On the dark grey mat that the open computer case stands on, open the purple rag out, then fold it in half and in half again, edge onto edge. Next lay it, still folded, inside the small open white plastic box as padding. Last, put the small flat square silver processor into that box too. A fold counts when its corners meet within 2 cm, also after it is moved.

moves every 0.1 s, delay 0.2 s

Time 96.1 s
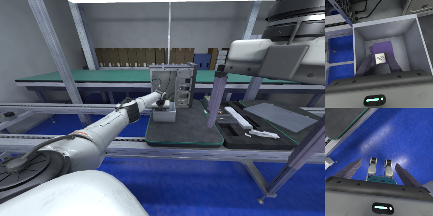C529 R543543290500600500569500427128e571488222 L498623445501587550600500498053e467557343

L500489494
L499482490
L499477486
L500470482
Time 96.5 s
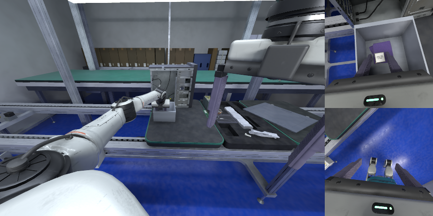C529 R543543290500600500569500427128e571488222 L498619442501587550600500498053e460555344

L501465479
L505462478499500500500
L508461477498500500500
L509462477
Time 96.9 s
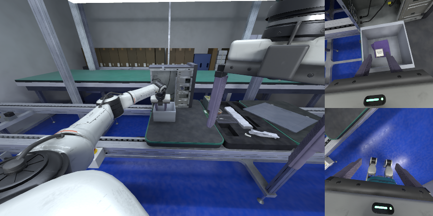C529 R543543290500600500569500427128e571488222 L499604434501587550600500498053e448550344

L509465478498500500500
L508470481
L507475485498500500500
L505481489
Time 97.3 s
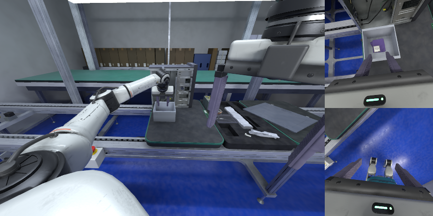C529 R543543290500600500569500427128e571488222 L502588424501587548600500497053e446545344

L504488493
L502494496
hold
hold
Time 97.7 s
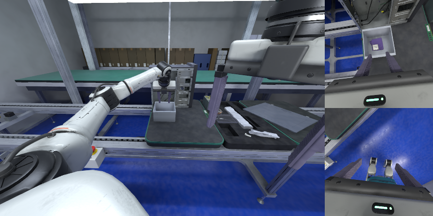C529 R543543290500600500569500427128e571488222 L504582421501588547600500498053e447544344

hold
hold
hold
hold
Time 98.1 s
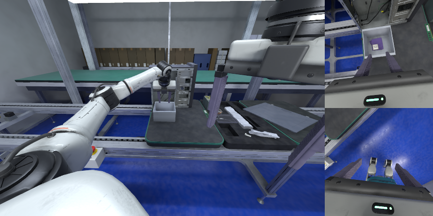C529 R543543290500600500569500427128e571488222 L504582421501588547600500498053e447543344

hold
hold
hold
hold
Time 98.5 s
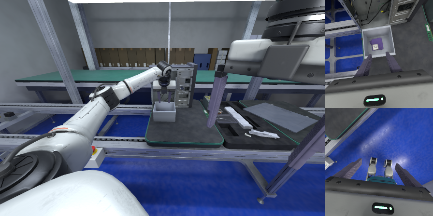C529 R543543290500600500569500427128e571488222 L504582421501588547600500498053e447543344

done
